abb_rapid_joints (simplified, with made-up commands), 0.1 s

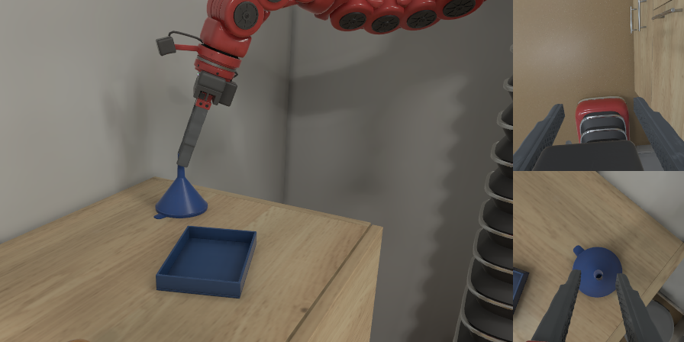R joints 28 6 29 21 -131 29 22, 402 -604 94, 19 -28 -94, -83 -56 0, 40. L joints -56 32 25 2 -4 -34 6, 661 -21 293, 0 0 -100, 0 -100 0, 80. Torso joints 819. Camera 1026 -162 319, -85 -42 -31, -46 89 3
T_ROB_R: MoveAbsJ [28.1,6.0,28.7,20.9,-131.4,28.8,21.6], v10, fine, tool0;
T_ROB_R: g_MoveTo 40.0;
T_ROB_L: MoveAbsJ [-56.0,31.7,24.8,2.1,-4.0,-33.9,5.8], v10, fine, tool0;
T_ROB_L: g_MoveTo 80.0;
Set_torso [818.7];

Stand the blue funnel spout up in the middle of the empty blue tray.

T_ROB_R: MoveAbsJ [25.0,6.1,28.2,19.1,-133.2,27.3,19.7], v150, fine, tool0;
T_ROB_L: MoveAbsJ [-56.1,31.7,24.8,2.1,-4.0,-33.9,5.8], v10, fine, tool0;
